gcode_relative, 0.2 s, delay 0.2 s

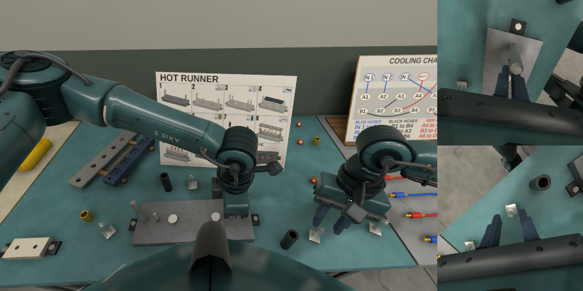R 266 -251 89, -19 8 -98, 42 91 0, 33. L 314 -40 80, 1 0 -100, -100 -1 -1, 7. Base. Camera 110 -3 505, 70 -2 -71, -3 -100 0

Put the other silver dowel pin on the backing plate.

T2 G91 G1 X-0.1 Y0.2 Z-9.9 A0.0 B0.0 C0.0 S0.0
